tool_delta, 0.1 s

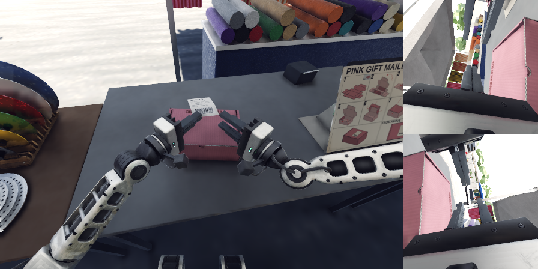R 61 316 312, -67 -2 74, 0 -100 -2, 30. L -15 320 331, 68 -2 74, -1 100 3, 0. Base. Head 0 50. Camera 516, 0 77 64, 100 0 0

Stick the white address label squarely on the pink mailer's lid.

R500501498500500500500 L501499500500500500500 B498500499
